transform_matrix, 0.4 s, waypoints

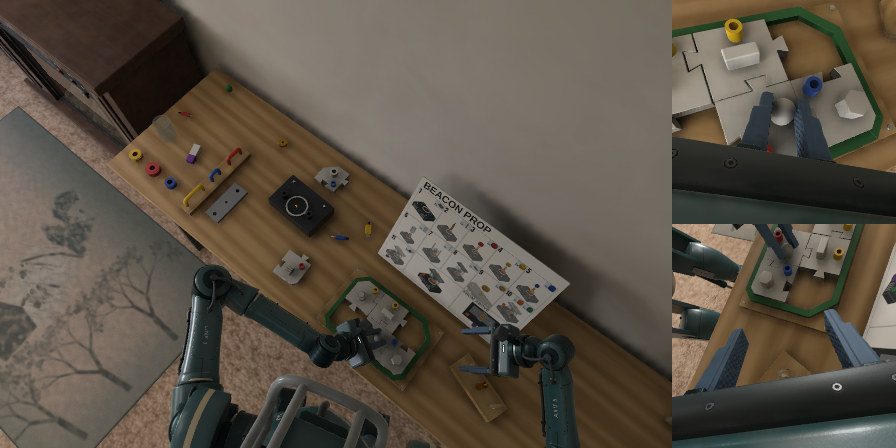R 361 -289 165, -5 70 -71, 100 8 1, 76. L 362 -85 41, 42 -58 -70, -82 -57 -1, 23. Base. Camera 127 -41 1324, 38 10 -92, 24 -97 -1
right matrix: -0.064 0.997 -0.052 0.361 0.707 0.082 0.703 -0.289 0.705 0.008 -0.709 0.165; gripper: 0.076
left matrix: 0.396 -0.819 0.416 0.362 -0.580 -0.574 -0.578 -0.085 0.712 -0.012 -0.702 0.041; gripper: 0.023
base: 0.000 0.000 0.000

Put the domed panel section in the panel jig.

right matrix: -0.065 0.997 -0.053 0.361 0.705 0.083 0.704 -0.289 0.706 0.008 -0.708 0.164
left matrix: 0.396 -0.818 0.417 0.362 -0.582 -0.575 -0.575 -0.085 0.710 -0.015 -0.704 0.041; gripper: 0.034
